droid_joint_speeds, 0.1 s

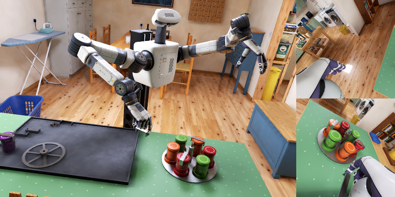R joints 49 120 -71 129 89 -28 8, 347 -459 109, -1 0 -100, 99 14 -1, 39, tips 15 10 125, 15 84 126, 6 45 63, -10 43 56, -22 42 51. L joints 110 6 -71 65 68 -98 55, 629 -19 414, 0 0 -100, -100 0 0, 96, tips 15 12 123, 21 -106 124, 4 -106 125, -13 -107 122, -28 -104 102. Torso joints 617. Base. Camera 920 -1146 684, -57 71 -42, 75 65 9

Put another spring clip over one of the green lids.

[0.03, -0.79, 0.61, 0.01, -0.79, -0.98, 1.33, 0.75, 0.000, 0.000, 0.000, 0.000, 0.000, 0.000, 0.000, 0.000, 0.000, 0.000, 0.000, 0.000, 0.000, 0.000, 0.000, -0.01, 0.00, 0.00, -0.01, 0.00, 0.01, -0.01, 0.00, 0.000, 0.000, 0.000, 0.000, 0.000, 0.000, 0.000, 0.000, 0.000, 0.000, 0.000, 0.000, 0.000, 0.000, 0.000, 0.001, 0.000, 0.000, 0.00]
